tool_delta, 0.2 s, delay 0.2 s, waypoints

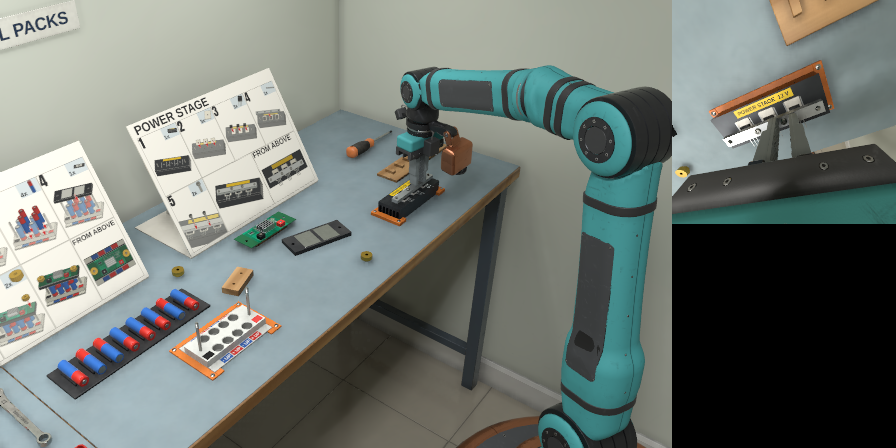R 189 787 1395, 0 100 0, 75 0 66, 15. Camera 850, 0 55 84, 100 1 0

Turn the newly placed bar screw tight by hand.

R500500500500500452500
